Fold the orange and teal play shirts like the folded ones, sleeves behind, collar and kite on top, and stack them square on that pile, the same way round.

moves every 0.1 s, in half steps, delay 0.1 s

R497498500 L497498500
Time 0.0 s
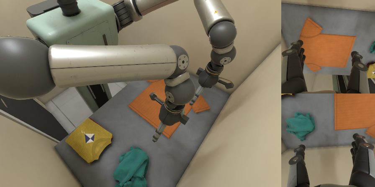C555 R524627302500600500567500574126t500425645i523574647m500574647r477574647e451536291 L571636346500600501433500425126t500576645i523426647m500426647r477426647e552543416

R497494500 L497494500
R496486501e504490502 L496486501e500490494
R496474501e503478500 L496474501e500476494
R497462500e504466502 L496462501e500466494
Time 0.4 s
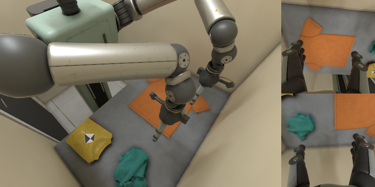C555 R524625302500600500567500574126t500425645i523574647m500574647r477574647e451535291 L571634346499600501433500425126t500576645i523426647m500426647r477426647e552542416

R496454501e504460502 L496452501e499460493
R496444501e503456503 L497442500e498454494
R497448500e503458503 L497448500e498456494
R497456500e504462502 L497456500e499460493
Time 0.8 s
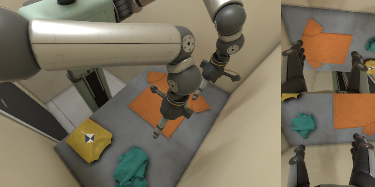C555 R524614302500600500567500574126t500425645i523574647m500574647r477574647e451526291 L571623346500600500433500425126t500576645i523426647m500426647r477426647e552533416

R497460500e504462502 L497460500e501462492
R497456500e504460502 L497456500e499460493
R496456501e504462502 L496456501e499460493
R496456501e504462502 L496456501e499460493
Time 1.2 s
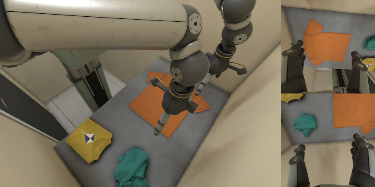C555 R524605302500600500567500574126t500425645i523574647m500574647r477574647e451517292 L571614346499600501433500425126t500576645i523426647m500426647r477426647e551523416

R496458501e504462502 L496458501e499462493
R497460500e504464502 L497460500e501464492
R497460500e504464502 L498458501e499464493
R497462500e504466502 L497460500e500464494
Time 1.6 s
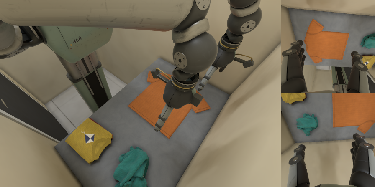C555 R524596302500600500567500574126t500425645i523574647m500574647r477574647e451508292 L571605346500600501433500425126t500576645i523426647m500426647r477426647e551515416

R496462501e504464502 L496460501e500464494
R496460501e504464502 L496460501e501464492
R496462501e506466500 L497464500e501464492
R497474500e506472498 L497474500e502470490
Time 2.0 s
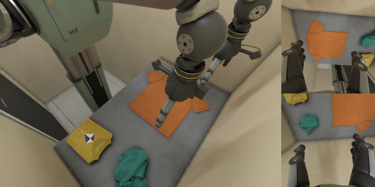C555 R524588302500600500567500574126t500425645i523574647m500574647r477574647e451499292 L571597346500600501433500425126t500576645i523426647m500426647r477426647e551506416

R496488498 L496486501
hold
L497498500
hold
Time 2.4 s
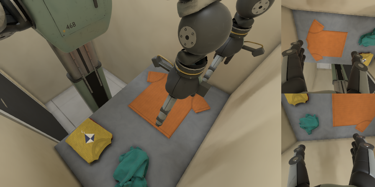C555 R524586302500600500567500574126t500425645i523574647m500574647r477574647e451495291 L571595346500600501433500425126t500576645i523426647m500426647r477426647e552502416

hold
hold
B494500500
B480500500
B466500500
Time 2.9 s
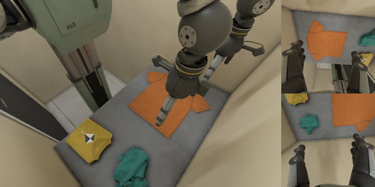C555 R524586302500600500567500574126t500425645i523574647m500574647r477574647e450495292 L571595346499600501433500425126t500576645i523426647m500426647r477426647e551502416

B460500500
B464500500
B478500500
hold
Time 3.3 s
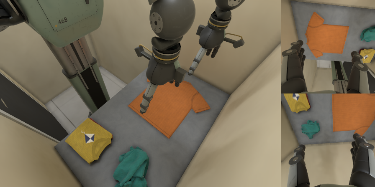C555 R511585314501600500567500574126t500425645i523574647m500574647r477574647e438495301 L558593358500600500433500425126t500576645i523426647m500426647r477426647e540501427

hold
R517512483
hold
hold
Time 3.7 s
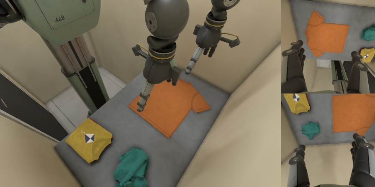C555 R512587312500600500567500574126t500425645i523574647m500574647r477574647e438496303 L559595356499600501433500425126t500576645i523426647m500426647r477426647e539502426

hold
hold
hold
hold
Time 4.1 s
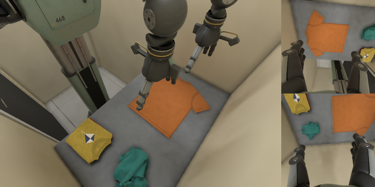C555 R510585315501600500567500574126t500425645i523574647m500574647r477574647e437495303 L557593358500600500433500425126t500576645i523426647m500426647r477426647e539501428

R505504493 L505504493
L499498498i500498499r500498499
L493494504i500490495r500490495
Li500486493r500486493
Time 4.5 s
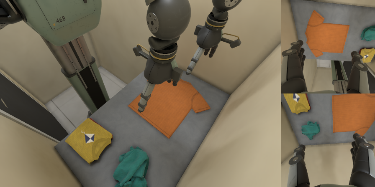C555 R512586313500600500567500574126t500425645i523574647m500574647r477574647e438495303 L558595357499600501433500425126t500576645i523426646m500426647r477426646e539502427

Li500480489r500480489
Li500485491r500485491
Li500487491r500487491
Li500491492r500491492
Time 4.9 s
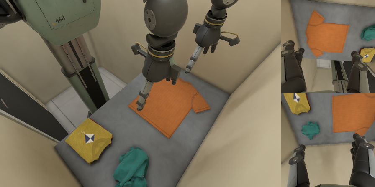C555 R511585314500600500567500574126t500425645i523574647m500574647r477574647e438495303 L557594358500600500433500425126t500576645i523407637m500426647r477407637e539502428

hold
hold
L494498502
L492502499499498498500i500499500r500499500
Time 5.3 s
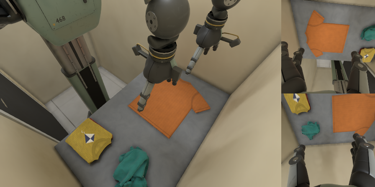C555 R511586314500600500567500574126t500425645i523574647m500574647r477574647e438495303 L558594357499600501433500425126t500576645i523399629m500426647r477399629e539502427

L489512494499496498500i500500501r500500501
L487522488499492498500i500500501r500500501e508522485
L481530484497488497500e511532482
L476538481497486497500e513540484
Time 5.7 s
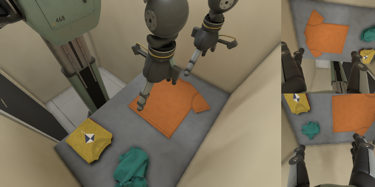C555 R511586314500600500567500574126t500425645i523574647m500574647r477574647e438495303 L556597356500600500436500423126t500576645i523397629m500426647r477397629e539504427

L472544479496482495500i500499499r500499499e514546483
L466548476493478495500e515552484
L461550473490474495500e515558484
L457554471489472496500e515566487
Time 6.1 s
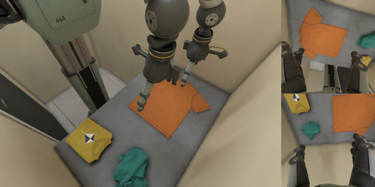C555 R511586314500600500567500574126t500425645i523574647m500574647r477574647e438495303 L551607351503600497447499415126t500576645i523399630m500426647r477399630e543513425

L455552470486468496500e514572488
L454550468483464499500e512578492
L453546467480460499500e510584497
R496498501 L453544467477454501500e507586499
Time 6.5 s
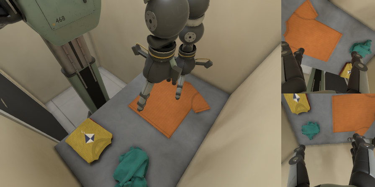C555 R511586314500600500567500574126t500425645i523574647m500574647r477574647e438495303 L542618345507599489469492405126t500576645i523399630m500426647r477399630e546528423

L455538470474450504500e501590502
L461530473471448504500e499590511
L466524476470444505500e495586512
L475516480470442508500e492586518
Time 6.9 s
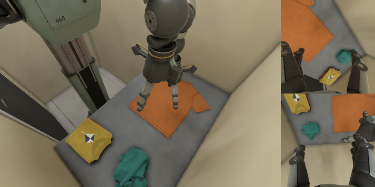C555 R511586314500600500567500574126t500425645i523574647m500574647r477574647e438495303 L533627337513596475505474404126t500576645i523399630m500426647r477399630e546547424

L481512484468440509500e487586522
L489506491467438510500e484582527
L497502497467440510500e481576530
L505498506467440510500e479572534
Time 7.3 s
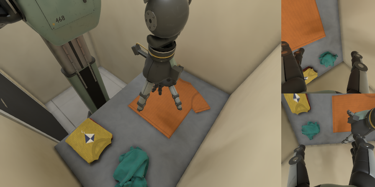C555 R511586314500600500567500574126t500425645i523574647m500574647r477574647e438495303 L529630333521589460547455424126t500576645i523399630m500426647r477399630e544565429

L510494512469442510500e478566532
L514494517471446509500e476558531
L518494518472448508500e478552530
L520494523472452508500e476546531
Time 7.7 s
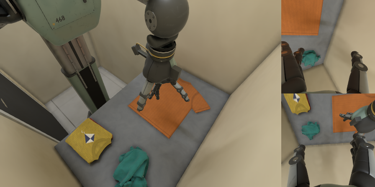C555 R511586314500600500567500574126t500425645i523574647m500574647r477574647e438495303 L532629335534581452576447463126t500576645i523399630m500426647r477399630e539579436

L519492526475456505500e478540530
L519492526480462504500e478532524
L514492522483468504500e483526520
L511494519486476502500e487520516
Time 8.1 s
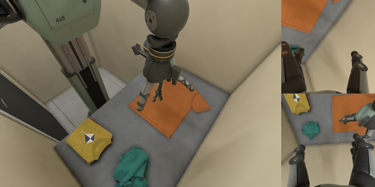C555 R511585314500600500567500574126t500425645i523574647m500574647r477574647e438495303 L538628341546574452585448501126t500576645i523399630m500426647r477399630e534588442

L509496516490482501500e490516513
L505496512493488501500
hold
L497496500500498500500
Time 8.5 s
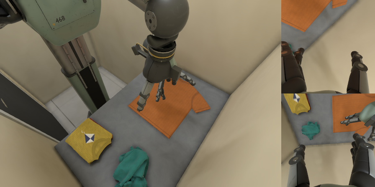C555 R511586314500600500567500574126t500425645i523574647m500574647r477574647e438495303 L541627344552571453585450518126t500576645i523399630m500426647r477399630e532591446

hold
hold
hold
hold
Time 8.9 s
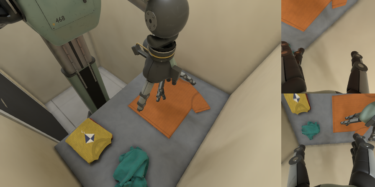C555 R511586314500600500567500574126t500425645i523574647m500574647r477574647e438495303 L541627344552571453585450519126t500576645i523399630m500426647r477399630e532591445

hold
L491496502
L491494502
hold
hold
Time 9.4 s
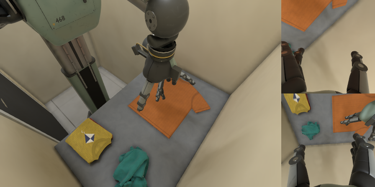C555 R511586314500600500567500574126t500425645i523574647m500574647r477574647e438495303 L540627344552571453585450518126t500576645i523399630m500426647r477399630e532592444

hold
hold
L493500501497498503500
L487504500495496507500
L480508501492492512500
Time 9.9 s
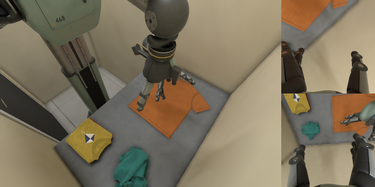C555 R511586314500600500567500574126t500425645i523574647m500574647r477574647e438495303 L540627344552571453585451519126t500576645i523399630m500426647r477399630e531592445

L473512499489488518500e481520503
L469516498488484523500e479530503
L462520499485482529500e474530507
L459524501483478533500e472530513
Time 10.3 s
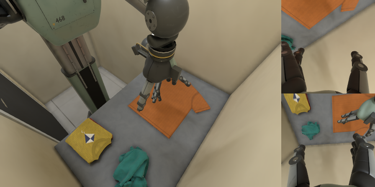C555 R511586314500600500567500574126t500425645i523574647m500574647r477574647e438495303 L535631344547574452588464530126t500576645i523399630m500426647r477399630e528596446

L456526501480472538500e467534517
L454526502478468542500e460536521
L451528505477464546500e456540525
L451528508476460549500e450540527
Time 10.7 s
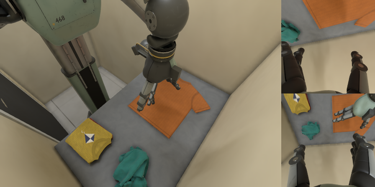C555 R511586314500600500567500574126t500425645i523574647m500574647r477574647e438495303 L526637344535579449586495551126t500576645i523399630m500426647r477399630e521603449

L451530511476454552500e442540531
L455526512478450554500e439536534
L459528517479446558500e432534537
L464528523479444558500e426532543
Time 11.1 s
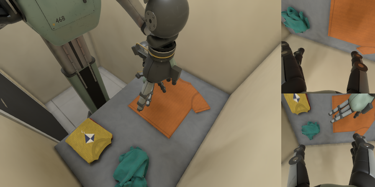C555 R511586314500600500567500574126t500425645i523574647m500574647r477574647e438495303 L516643346522581445558535574126t500576645i523399630m500426647r477399630e509612456

L469528529480442557500e423528545
L475528535481438558500e420522548
L483530541484434558500e418516549
L489532549486432557500e415510552
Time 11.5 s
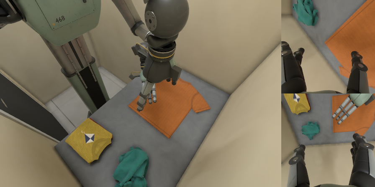C555 R511586314500600500567500574126t500425645i523574647m500574647r477574647e438495303 L510650352512580441500560580126t500576645i523399630m500426647r477399630e492618467

L494532558486430554500e411502553
L499534567488428553500e411496556
L504534575489428549500
L506534584491428545500
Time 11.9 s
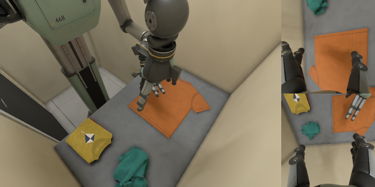C555 R511586314500600500567500574126t500425645i523574647m500574647r477574647e438495303 L509657364510578438437553557126t500576645i523399630m500426647r477399630e473618478

L509534590491430542500
L510532594493432538500e426468545
L509530603495434534500e430462547
L509526606496436530500e430460542
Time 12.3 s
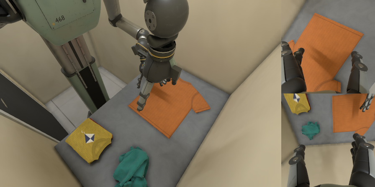C555 R511586314500600500567500574126t500425645i523574647m500574647r477574647e438495303 L511664384517579441405529510126t500576645i523399630m500426647r477399630e454613489

L509522606498440525500e435458535
L508516604499444520500e441456532
L504512602499448517500e444456530
L503508595500454513500e453458525
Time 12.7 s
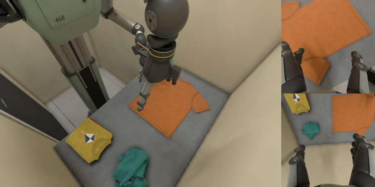C555 R511586314500600500567500574126t500425645i523574647m500574647r477574647e438495303 L514670408527582449407509465126t500576645i523399630m500426647r477399630e440603498

L503504590501458510500e460460521
L501502581501464507500e465462517
L500500571500470506500e469468513
L498496559501476504500e475472511
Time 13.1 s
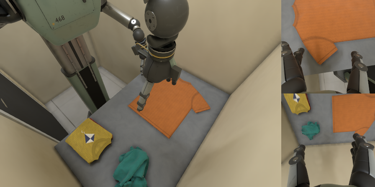C555 R511586314500600500567500574126t500425645i523574647m500574647r477574647e438495303 L515671428534585459422502438126t500576645i523399630m500426647r477399630e431594503

L496496548503480503500e481478508
L497496534501484502500e487484506
L499498520
L499498508500496500500
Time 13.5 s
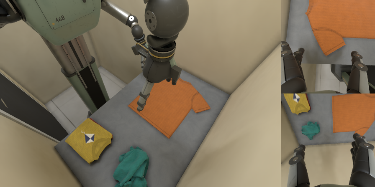C555 R511586314500600500567500574126t500425645i523574647m500574647r477574647e438496303 L515671438538586465432500426126t500576645i523399630m500426647r477399630e426589505

L498498501
hold
hold
hold
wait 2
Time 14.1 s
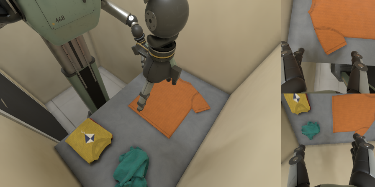C555 R511586314500600500567500574126t500425645i523574647m500574647r477574647e438496303 L515671440538586466434500425126t500576645i523399630m500426647r477399630e426588506

L499500498
hold
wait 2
R491514511500492500500t500502500i500498500m500498500r500498500 L497500500t500498500m500503500
R486528523500482500500t500506500i500494500m500494500r500494500 L497502500t500494500m500506500
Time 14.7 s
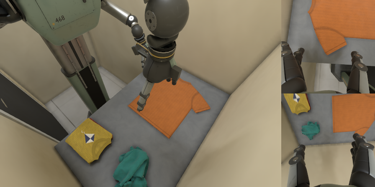C555 R511586314500600500567500574126t500425645i523574647m500574647r477574647e438496303 L515671439538586466434500425126t500576645i523399630m500426647r477399630e426588505

R481538530500476500500t500509500i500491500m500491500r500491500 L496504498t500491500m500509500
R479542531500476500500t500510500i500490500m500490500r500490500 L496504498501500502500t500490500m500510500
R479546534502474499500t500510500i500490500m500490500r500490500 L497504497t500490500m500510500
R478550535502472499500t500508500i500490500m500490500r500490500 L497506497t500492500m500510500
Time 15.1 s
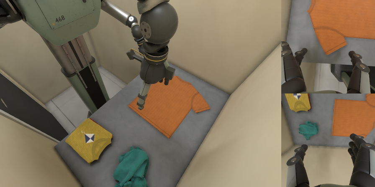C555 R508594320500600500555500584113t500433645i523564647m500564647r477564647e439498302 L515672439538586466434500425114t500567645i523399630m500436647r477399630e426589505

R478554535500470500500t500506499i500489499m500489499r500489499 L496506498t500493500m500511500
R478556535500468500500t500506499i500489499m500489499r500489499e514516504 L496506498501500502500t500494500m500511500
R476560539500468500500t500506500i500489500m500489500r500489500 L497506497t500494499m500511500
R474562541500466500500t500508499i500489500m500489500r500489500 L497506497t500493499m500511500
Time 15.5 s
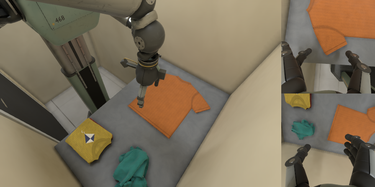C555 R504606327500600500534500594092t500441645i523551646m500551646r477551646e441502301 L515673439537587467434500425092t500558646i523399630m500448647r477399630e426590504

R474566541502464499500t500509499i500489500m500489500r500489500 L497506497t500492499m500511500
R474566538502466499500t500509500i500488500m500488500r500488500 L497506497503500500500t500492500m500512500
R474568538500466500500t500510500i500488500m500488500r500488500 L497506497t500491500m500512500
R474568538500464500500t500510500i500488500m500488500r500488500e528530518 L496508498501500502500t500491500m500512500
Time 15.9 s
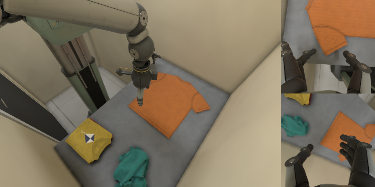C555 R499620336500600500509500600071t500450645i523539646m500539646r477539646e445509301 L515675438537587467434500425072t500551645i523399630m500461647r477399630e427591504

R474572541502464499500t500510500i500489500m500489500r500489500 L497508500t500491500m500511500
R476570539502464499500t500510500i500495500m500495500r500495500 L499508498t500491500m500505500
R474570538500464500500t500511500i500496500m500496500r500496500 L497506497501500502500t500490500m500504500
R476570534500466500500t500512500 L496506495t500489500
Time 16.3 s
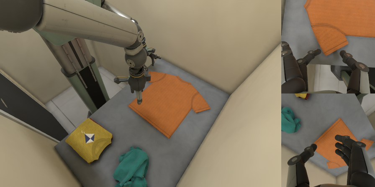C555 R495636345500600500481500598048t500460645i523526646m500526646r477526646e451517305 L515677438536588468434500425050t500541645i523399630m500474647r477399630e427593503

R476572534500466500500t500503500e529540528 L497506497t500488500
R476568534500468497500t500512497i500492498m500492498r500492498e524550522 L497506497t500497499i500499499m500507498r500499499
R478566532500470497500t500502500i500499500m500499500r500499500e514570504 L496506498501500502500t500488497i500501501m500520493r500501501
R478568530500470500500t500504500i500501500m500501500r500501500e507586496 L496506498t500498500i500499499m500499500r500499499
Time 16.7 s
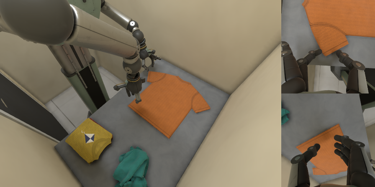C555 R490652352500600500457500590036t500469645i523524646m500524646r477524646e457527310 L515679437535588468434500425037t500530645i523399630m500476647r477399630e428594502

R480566525500470500500t500506499i500499500m500499500r500499500e502590496 L497506497t500498500m500498501e503504500
R480564525500472500500t500500501i500502501m500502501r500502501e496588498 L497506497t500500501i500498498m500489503r500498498e503506497
R481558524500476500500t500501501e493586501 L497504497
R481556521500476500500t500499501e489576499 L496504498501500502500i500497497r500497497
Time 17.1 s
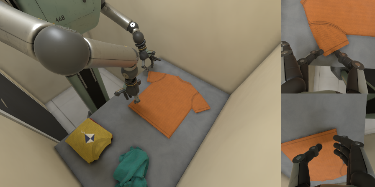C555 R486667358500600500438500579029t500475644i523522646m500522646r477522646e458546310 L515681437535589469434500425030t500527644i523399631m500479646r477399631e428594502

R483552520500478497500i500501500m500501500r500501500e494558508 L496504498
R486546517500482497500e495544510
R491526511500488500500e497530508 L497502500
R497506503500496500500
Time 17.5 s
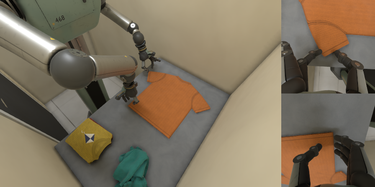C555 R483678363500600500426500568032t500474645i523524647m500524647r477524647e457559311 L514682436534589469434500425033t500527645i523399631m500476646r477399631e429595501

R497498500
hold
hold
hold
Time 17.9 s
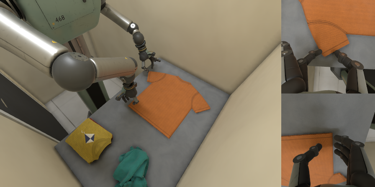C555 R483679363500600500425500566032t500474645i523524647m500524647r477524647e456561311 L514682436534589469434500425033t500527645i523399631m500476646r477399631e429595501

hold
R496498501
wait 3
R500506497 L499502498503500500500
R503514497e494518500 L500508497506500500500
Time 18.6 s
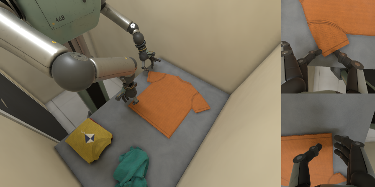C555 R482679363500600500425500566032t500474645i523524647m500524647r477524647e456561311 L514682436534589469434500425033t500527645i523399631m500476646r477399631e429595501

R505520496e491532502 L500514497506500500500
R505522496e491530502 L500516497506500500500
R506524495e495524507 L502516496507500502500
R506522498 L500514497507500502500
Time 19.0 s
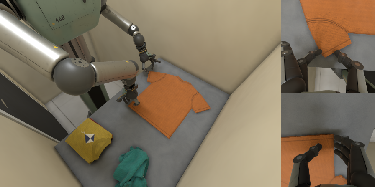C555 R484683362500600500425500566032t500474645i523524647m500524647r477524647e455566311 L515685436533590473434502425033t500526645i523399631m500476646r477399631e430598499

R505520496 L502512499506500500500
R502518496 L500512497506500500500
hold
R500502500
